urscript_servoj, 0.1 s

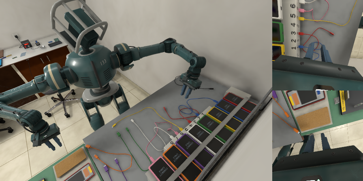R joints 47 89 -48 135 83 -81 39, 332 -329 119, 17 4 -99, 14 -99 -1, 23. L joints 102 79 -97 92 107 -90 -72, 426 427 174, 2 -27 -96, -100 -8 0, 24. Torso joints 378. Base. Camera 852 -43 766, -70 27 -66, 44 89 -10
servoj([0.8130, 1.5487, -0.8434, 2.3595, 1.4405, -1.4177, 0.6771]) # right
rq_move(201) # right
servoj([1.7865, 1.3835, -1.6931, 1.6110, 1.8712, -1.5744, -1.2551]) # left
rq_move(200) # left
set_torso([0.378])
set_base([0.000, 0.000, 0.0000])

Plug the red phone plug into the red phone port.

servoj([1.7602, 1.3704, -1.6682, 1.6510, 1.8985, -1.6501, -1.5386]) # left
set_base([0.000, 0.000, -0.0004])
